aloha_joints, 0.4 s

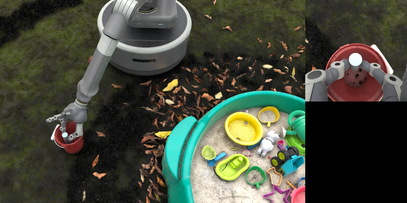R joints 12 65 -20 79 -114 -1 -129, 774 -379 140, 49 -42 -76, -66 -75 0, 23, tips 0 -26 176, 30 118 163, 0 20 178, -30 118 163. Torso joints 108. Camera 1434 1 1368, -58 3 -82, 1 100 4
[0.201, 1.128, -0.343, 1.384, -1.985, -0.016, -2.248, 0.15, 0.000, -0.026, 0.176, 0.030, 0.118, 0.163, 0.000, 0.020, 0.178, -0.030, 0.118, 0.163, 0.108]

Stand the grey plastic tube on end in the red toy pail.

[0.203, 1.127, -0.341, 1.384, -1.986, -0.016, -2.249, 0.21, 0.000, -0.030, 0.176, 0.030, 0.118, 0.163, 0.000, 0.024, 0.178, -0.030, 0.119, 0.162, 0.108]
